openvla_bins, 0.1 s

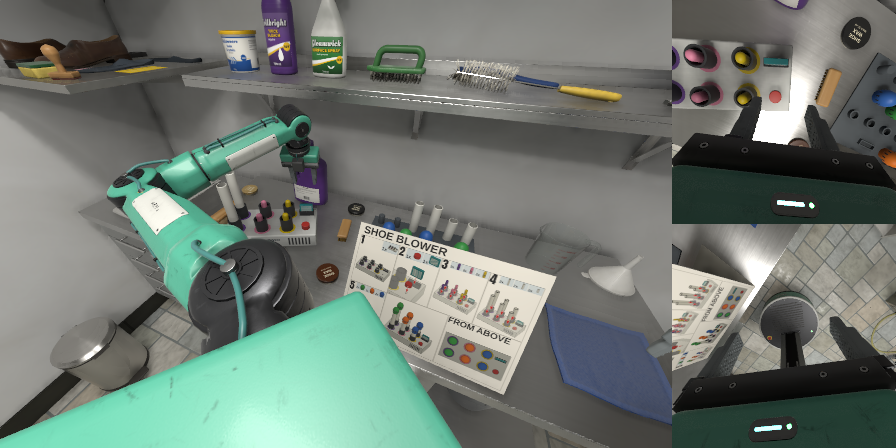R 422 185 245, 0 76 65, 42 58 -69, 110. L -104 -147 787, 3 56 83, 100 6 -7, 55. Base. Head 65 40. Camera 658, 0 -76 -65

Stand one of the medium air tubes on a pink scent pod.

128 128 128 128 128 128 255 148 130 132 128 130 129 127 128 128 128 128 128
